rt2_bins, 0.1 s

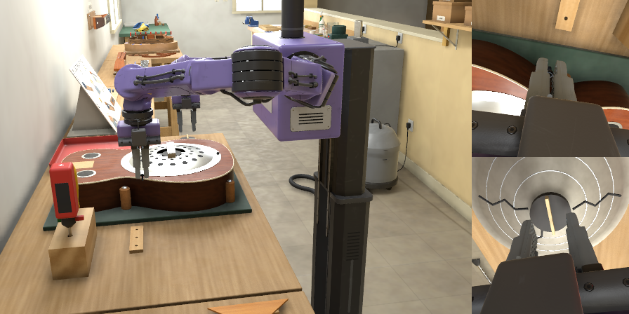R 323 -369 67, 0 0 -100, 100 0 0, 36. L 474 223 130, 1 0 -100, 100 0 1, 8. Base. Camera 439 1377 552, -15 -93 -32, -99 17 -2

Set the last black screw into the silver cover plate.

0 128 128 128 128 128 128 158 126 112 128 128 128 128 255 128 128 128
